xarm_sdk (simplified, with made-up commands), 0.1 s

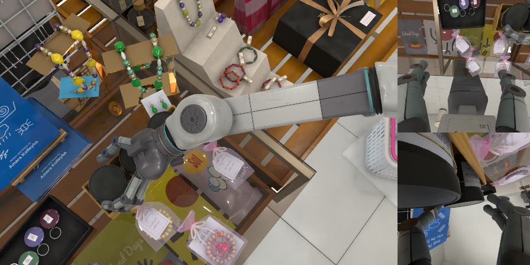R 615 -116 86, 35 74 -57, -86 50 11, 82, tips 0 -51 145, 12 51 146, -12 46 147. L 487 53 241, 0 0 -100, 0 -100 0, 126, tips 0 75 145, 12 -74 147, -12 -74 147. Camera 396 -119 742, 23 -27 -94, -74 -67 1
right.set_servo_cartesian([615.1, -116.2, 85.6, 168.9, 54.5, -129.1])
right.set_gripper_position(553)
right.move_thumb(0.0, -50.9, 145.5)
right.move_index(11.5, 50.7, 146.4)
right.move_middle(-11.5, 45.6, 146.7)
left.set_servo_cartesian([487.3, 52.8, 241.4, -179.9, 0.1, 0.0])
left.set_gripper_position(850)
left.move_thumb(0.0, 75.1, 145.4)
left.move_index(11.5, -74.0, 146.6)
left.move_middle(-11.5, -74.0, 146.6)

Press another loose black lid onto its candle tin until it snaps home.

right.set_servo_cartesian([615.1, -116.2, 85.5, 168.9, 54.5, -129.1])
right.set_gripper_position(568)
right.move_thumb(0.0, -51.8, 145.4)
right.move_index(11.5, 50.6, 146.9)
right.move_middle(-11.5, 49.8, 146.5)
left.set_servo_cartesian([487.4, 52.9, 241.3, -180.0, 0.1, 0.0])
